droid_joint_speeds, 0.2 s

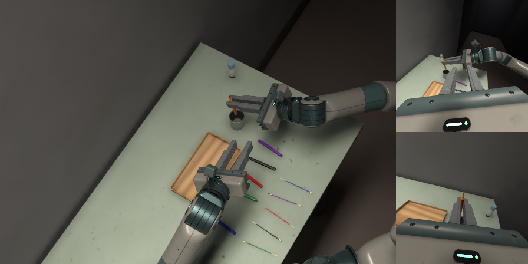R joints 87 -3 -69 95 -139 64 -131, 639 316 153, 57 71 -40, 78 -63 -1, 9. L joints 39 84 19 130 -68 72 34, 440 346 285, 72 -56 -41, -48 -83 29, 32. Torso joints 453. Camera -234 492 1871, 43 -3 -90, -26 -96 -9

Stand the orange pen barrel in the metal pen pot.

[-0.04, 0.01, -0.02, 0.02, -0.04, -0.01, 0.01, 1.00, 0.00, 0.01, -0.01, 0.00, 0.00, -0.01, 0.00, 0.75, 0.000]
